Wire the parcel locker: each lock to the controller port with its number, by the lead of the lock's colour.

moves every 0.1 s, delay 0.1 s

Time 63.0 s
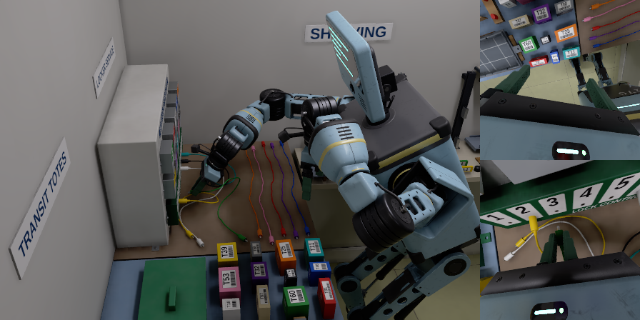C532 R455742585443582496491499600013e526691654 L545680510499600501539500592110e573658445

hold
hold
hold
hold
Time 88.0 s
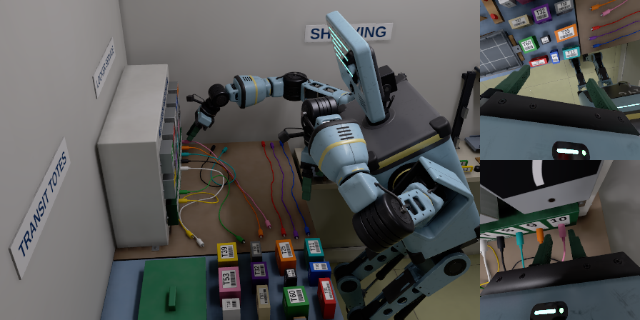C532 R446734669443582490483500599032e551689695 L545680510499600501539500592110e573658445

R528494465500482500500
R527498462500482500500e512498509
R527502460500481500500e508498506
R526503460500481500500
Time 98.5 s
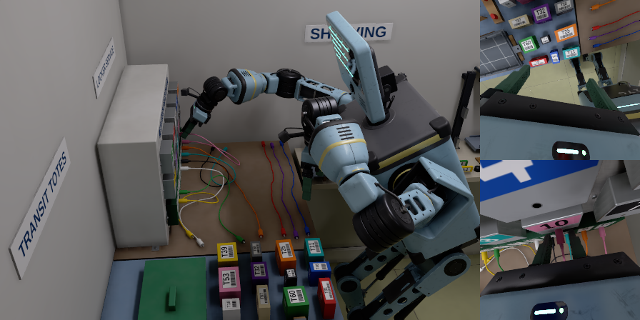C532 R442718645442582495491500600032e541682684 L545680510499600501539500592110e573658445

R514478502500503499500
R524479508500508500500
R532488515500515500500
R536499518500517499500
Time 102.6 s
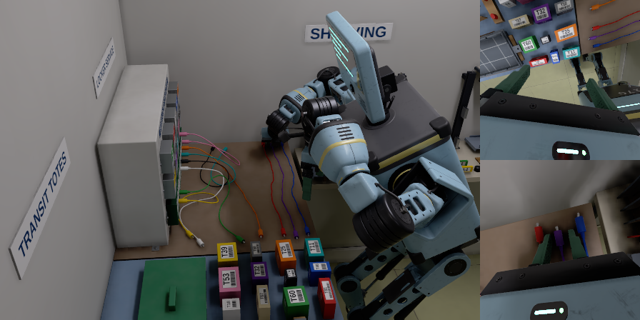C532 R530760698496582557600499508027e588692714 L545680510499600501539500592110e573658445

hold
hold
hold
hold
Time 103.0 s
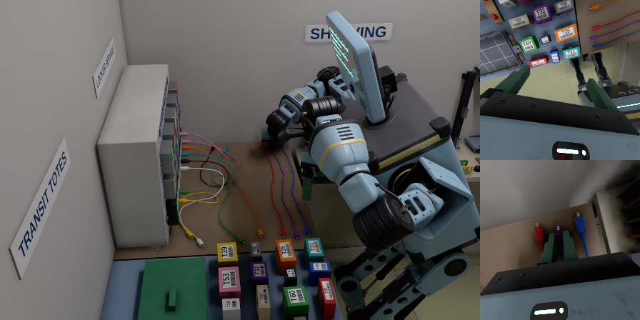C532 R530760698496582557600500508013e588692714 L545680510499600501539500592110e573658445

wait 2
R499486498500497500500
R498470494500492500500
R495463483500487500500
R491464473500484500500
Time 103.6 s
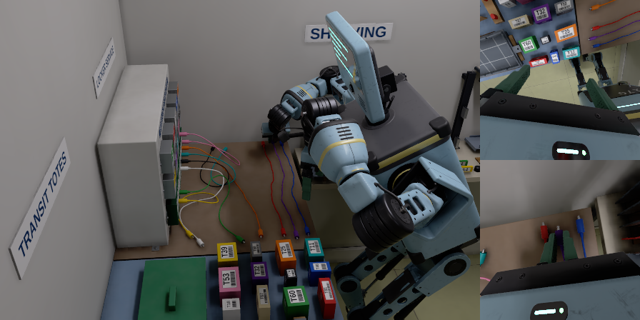C532 R529750694489582556598500519013e591691715 L545680510499600501539500592110e573658445

R482470468500482500500
R473475466500482500500e472495494
R469479465500482500500e467492492
R467479465500481500500
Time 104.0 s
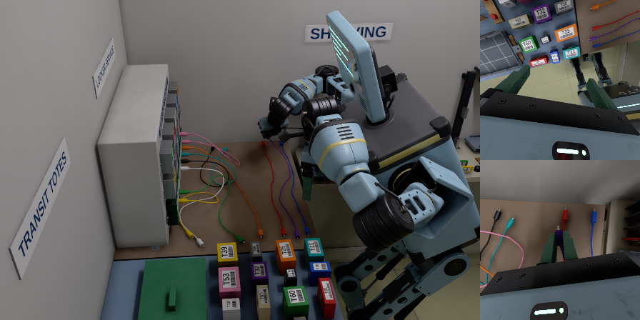C532 R519738680474582551589500545013e580689712 L545680510499600501539500592110e573657445

R467481466500482500500
R466482465500482501500
R466485465500482501500
R466487463499481500500
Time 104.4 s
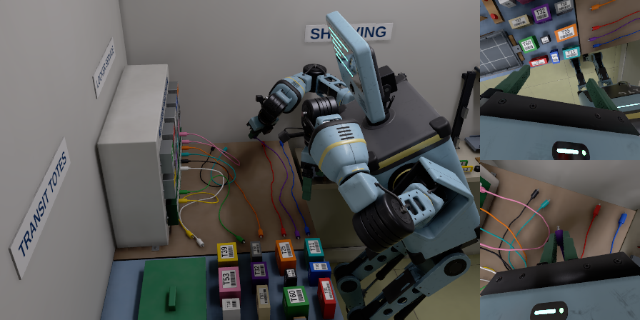C532 R504731664461582542573500568013e566686706 L545680510499600501539500592110e573658445

R467489462499482500500
R467492461500482501500e472494481
R468497460500482501500e474494481
R469500459500481500500e476496481
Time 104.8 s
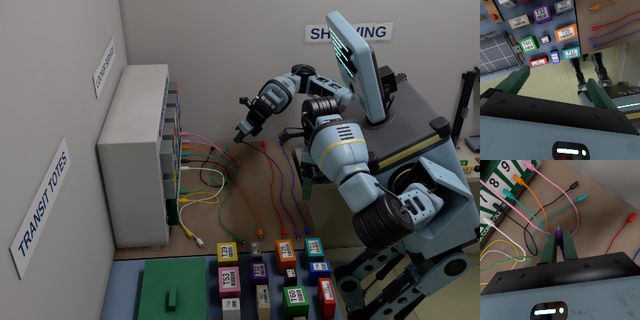C532 R490727647451582530552500585013e554683698 L545680510499600501539500592110e573658445

R471504459500481500500e477499480
R472508458499482500500e477501478
R472512458499482500500
R472513459500482501500
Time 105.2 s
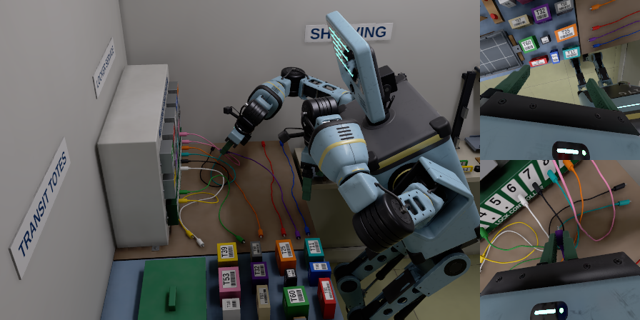C532 R477730628446583515526500597013e544684688 L545680510499600501539500592110e573658445

R472515461500482501500
R470517464499482500500
R466519474499483500500e487508482
R463520485500486501500e490508485
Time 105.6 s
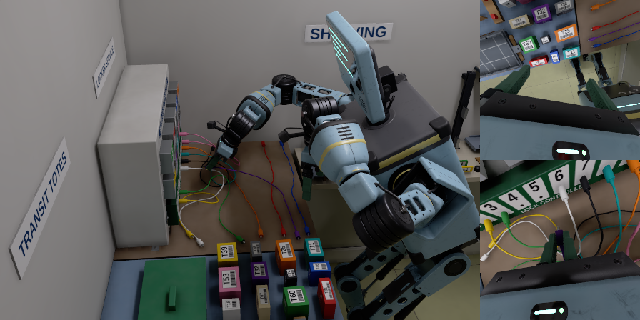C532 R464738613444583500499500600013e536687678 L545680510499600501539500592110e573658445

R467514494500492501500e490507484
R475508498e493505488
R486502500
hold
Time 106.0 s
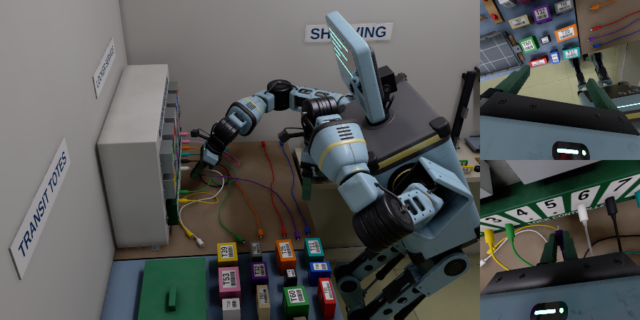C532 R453742611443582496492500600013e533690672 L545680510499600501539500592110e573658445

R499499501
hold
hold
hold
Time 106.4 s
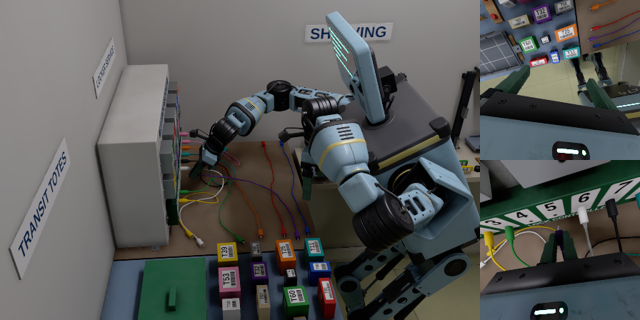C532 R452742611443582496492500600013e533690672 L545680510499600501539500592110e573658445

R494500500
R487500499
R487500498
R490500498
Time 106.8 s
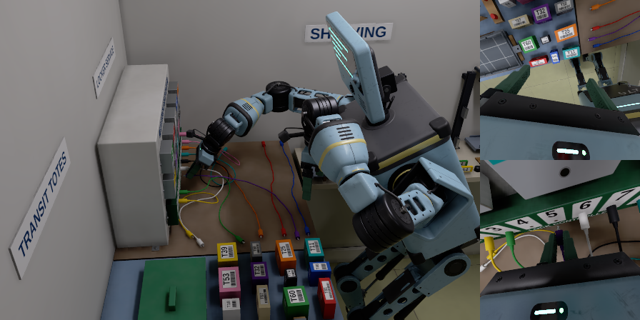C532 R448742610443582496492500600013e531690669 L545680510499600501539500592110e573658445

R491500500
R491500499
R491500499500500501500
R490500500499500502500
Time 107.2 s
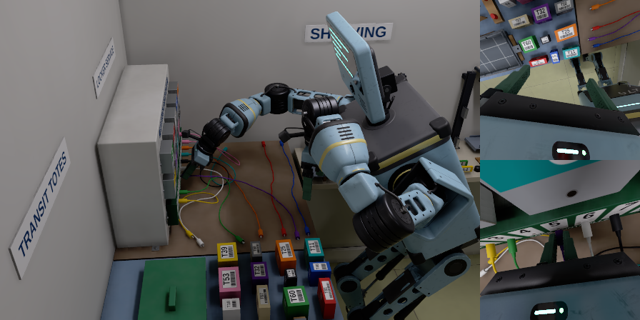C532 R445742610443582496492500600013e530690667 L545680510499600501539500592110e573658445

R489500500499500503500
R490500500500500503500
R489500500
hold
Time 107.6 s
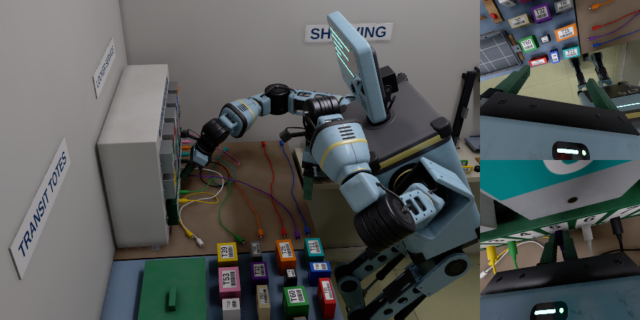C532 R444742610443582495492500600013e530691666 L546680511499600501539500592110e573658445

hold
R496500501500500502500
R501500501500500501500
R502500501500500500500
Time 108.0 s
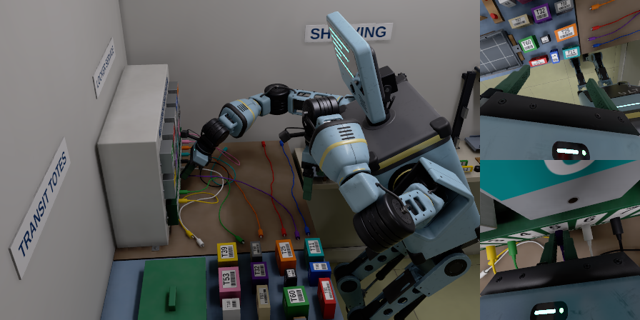C532 R444742610443582495492500600013e530691667 L545680510499600501539500592110e573658445

hold
hold
R502500500500500499519
hold
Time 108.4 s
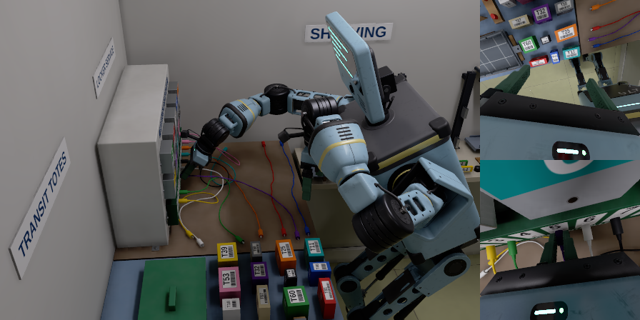C532 R445742610443582495491500600018e530691667 L545680510499600501539500592110e573658445

R501499500
hold
R504493500500499500500e503493505
R513480499500497500500e506487511
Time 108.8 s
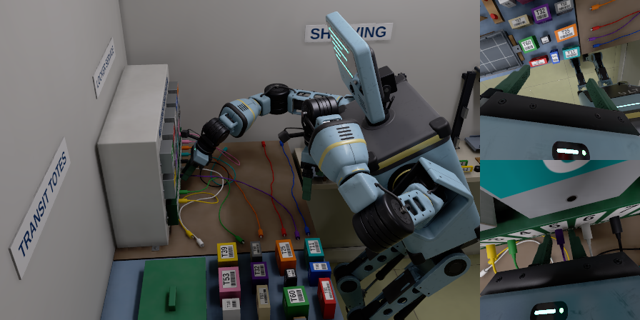C532 R446741610443582495491500600032e531690668 L545680510499600501539500592110e573658445

R525476494500492500500e510487518
R538485486500486500500e513492523
R545495482500482500500
R546501479500480500500
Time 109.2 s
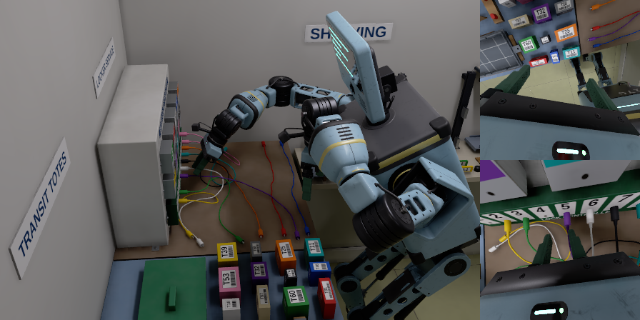C532 R461734605445582484472500596032e536686677 L545680510499600501539500592110e573658445

R547505477500480500500
R547507477500481500500e509503513
R547507478500480500500e509501512
R547507479500480500500e508501510
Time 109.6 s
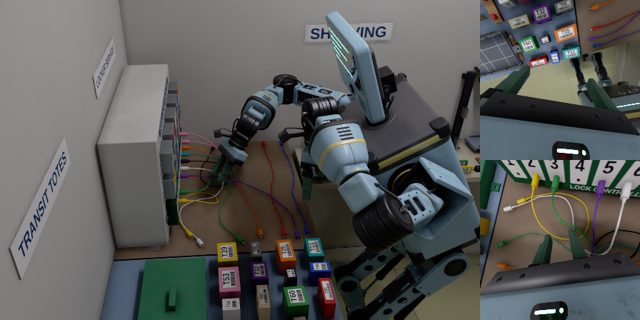C532 R482736596452582469445500584032e540687683 L545680510499600501539500592110e573658445

R548506480500481499500
R549506480500480499500
R548505481500480500500
R548505482500481500500e502501503
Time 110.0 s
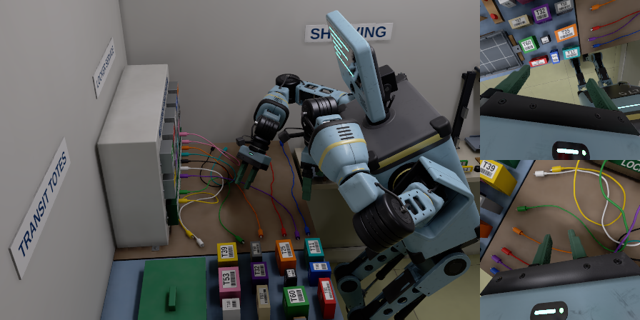C532 R503738587463582456423500564032e542689686 L545680510499600501539500592110e573657445

R548504482500481500500e501500503
R547504483500480500500e500502501
R546503483500480499500e497501496
R544504484500481499500e495501494
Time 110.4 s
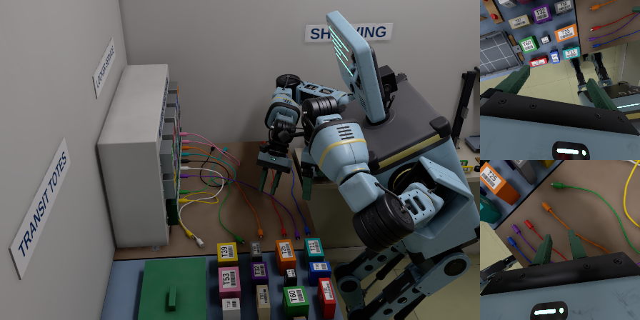C532 R524740580478582447408500538032e542689686 L545680510499600501539500592110e573658445

R544504483500481500500e493503493
R545504483500481500500e491503489
R543507480500481500500e486503482
R540512475500480499500
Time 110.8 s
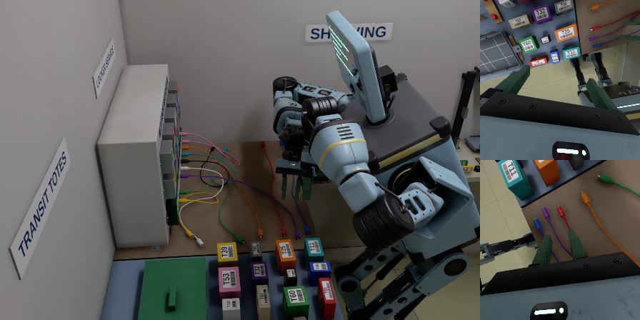C532 R544742572494582443401500510032e538690680 L545680510499600501539500592110e573658445

R530515474500483499500
R518515476500489500500
R509512483500494500500
R503506492
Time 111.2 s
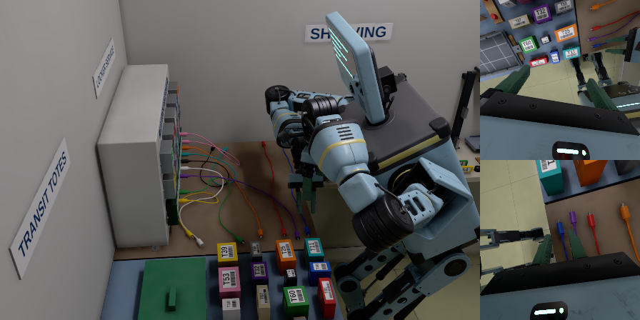C532 R553748563505582443400500491032e531695668 L545680510499600501539500592110e573658445

hold
hold
hold
hold
R500511496
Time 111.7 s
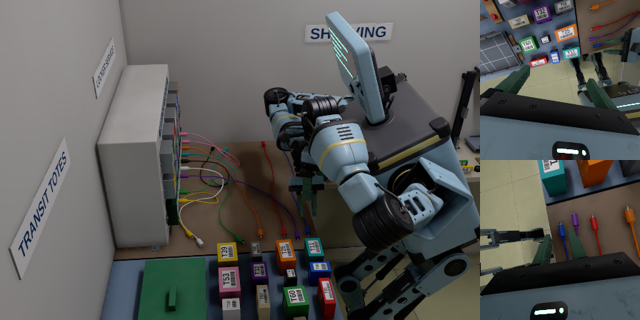C532 R553749562505582443400500491032e531695668 L545680510499600501539500592110e573658445

R501523491
R501525490
R500521491499501501500
R500516494
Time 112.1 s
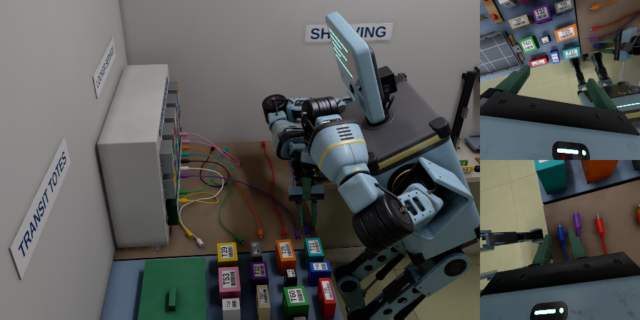C532 R553758558505582443400500492032e530703663 L545680510499600501539500592110e573658445

R501511496500500500500
R500505498
R500502499
R500502499500500500468
hold
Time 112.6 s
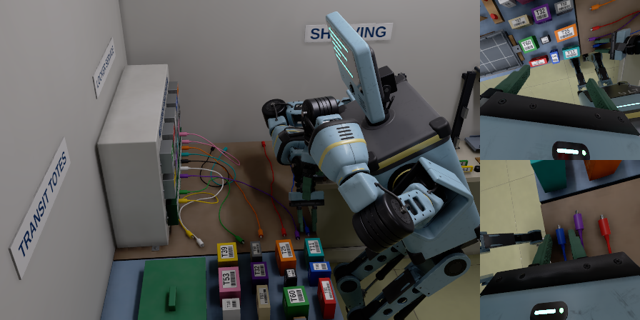C532 R554761557505582442400500492032e530705662 L545680511499600501539500592110e573658445

hold
hold
hold
hold
